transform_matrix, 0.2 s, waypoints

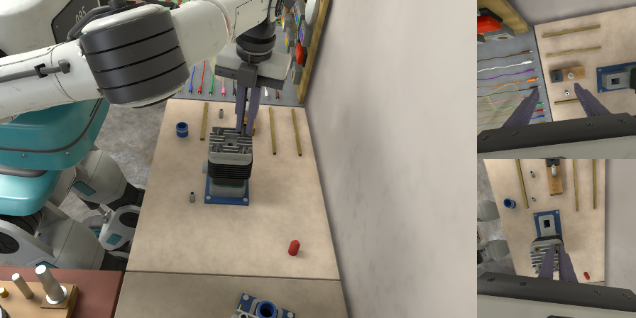R 458 -37 165, 0 0 -100, 97 -26 0, 10. L 460 220 139, 0 0 -100, 0 -100 0, 86. Base. Camera 417 -621 644, 4 71 -70, 100 2 8
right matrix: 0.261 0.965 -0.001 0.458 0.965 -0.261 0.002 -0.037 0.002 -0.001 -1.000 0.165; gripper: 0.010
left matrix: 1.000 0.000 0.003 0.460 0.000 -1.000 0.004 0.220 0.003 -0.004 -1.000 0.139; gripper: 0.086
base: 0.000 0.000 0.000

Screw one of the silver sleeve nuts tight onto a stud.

right matrix: 0.667 0.745 -0.002 0.458 0.745 -0.667 -0.002 -0.038 -0.002 0.000 -1.000 0.163; gripper: 0.000
left matrix: 1.000 0.000 0.002 0.460 0.000 -1.000 0.004 0.220 0.002 -0.004 -1.000 0.139
